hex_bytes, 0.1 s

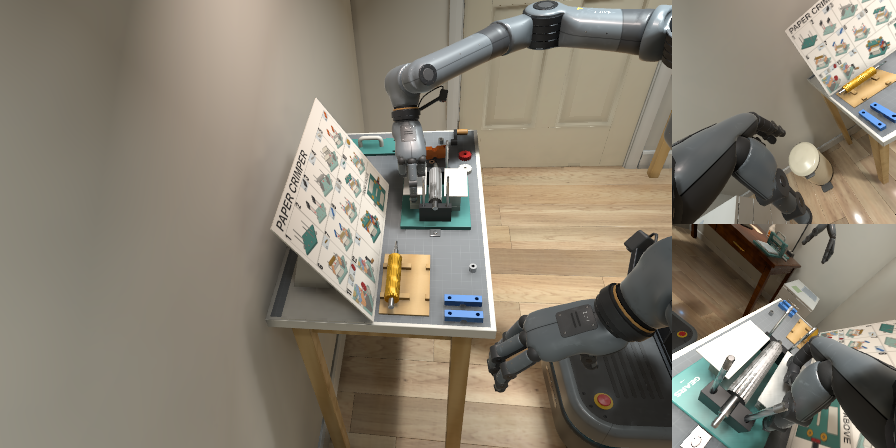R 93 736 895, 1 100 3, -5 3 -100, 54, tips 16 4 125, 24 35 73, 6 114 124, -12 33 68. L 195 611 331, 0 100 0, 100 0 -8, 96, tips 17 13 122, 29 -106 123, 6 -107 125, -18 -107 121. Base. Camera 1609, -9 69 72, 99 14 0

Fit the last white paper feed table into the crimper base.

80780682D8047C880097A800800800800800800800800800800800800800800800800800800000800800800800800800800800800800800800800800800
